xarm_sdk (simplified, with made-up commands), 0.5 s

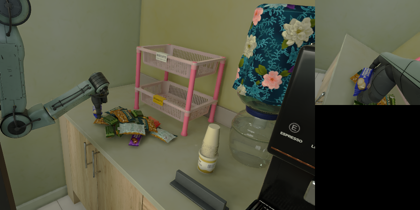R 439 7 107, 17 8 -98, 64 75 17, 48, tips 20 7 149, 20 94 150, 8 54 76, -13 51 68. Base. Camera -292 -818 632, 77 49 -40, 56 -82 8
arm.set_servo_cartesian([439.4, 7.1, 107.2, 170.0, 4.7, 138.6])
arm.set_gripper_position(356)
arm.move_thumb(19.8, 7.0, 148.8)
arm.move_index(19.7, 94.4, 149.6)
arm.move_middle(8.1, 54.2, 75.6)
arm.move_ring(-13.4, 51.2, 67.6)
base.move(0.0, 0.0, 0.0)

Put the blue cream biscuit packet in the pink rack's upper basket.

arm.set_servo_cartesian([448.1, -4.2, 123.2, 169.0, 4.9, 136.0])
arm.set_gripper_position(245)
arm.move_thumb(20.3, 18.4, 148.8)
arm.move_index(20.7, 83.4, 148.6)
arm.move_middle(8.2, 54.3, 75.5)
arm.move_ring(-13.4, 50.7, 67.8)
